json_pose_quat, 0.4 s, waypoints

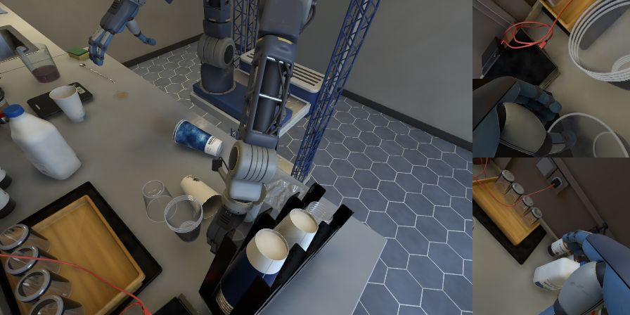R 604 -20 367, 0 0 -100, 100 0 0, 81, tips 13 -31 89, 18 110 90, 3 111 91, -11 111 88. L 693 379 108, -15 -2 -99, -98 -13 15, 27, tips 13 -19 105, 18 -59 106, 3 -59 105, -10 -59 102. Camera 846 536 637, -50 -42 -75, -67 74 3
{"right": {"position": [0.604, -0.020, 0.367], "rotation": [0.001, -0.707, -0.707, 0.001], "gripper": 0.081, "thumb": [0.013, -0.031, 0.089], "index": [0.018, 0.110, 0.090], "middle": [0.003, 0.111, 0.091], "ring": [-0.011, 0.111, 0.088]}, "left": {"position": [0.693, 0.379, 0.108], "rotation": [0.055, 0.751, -0.656, -0.050], "gripper": 0.027, "thumb": [0.013, -0.019, 0.105], "index": [0.018, -0.059, 0.106], "middle": [0.003, -0.059, 0.105], "ring": [-0.010, -0.059, 0.102]}}

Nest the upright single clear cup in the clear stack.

{"right": {"position": [0.604, -0.021, 0.367], "rotation": [0.000, -0.707, -0.707, 0.000], "index": [0.018, 0.111, 0.090]}, "left": {"position": [0.693, 0.378, 0.102], "gripper": 0.017, "thumb": [0.013, -0.024, 0.105], "index": [0.018, -0.053, 0.106], "middle": [0.003, -0.054, 0.105], "ring": [-0.010, -0.054, 0.102]}}
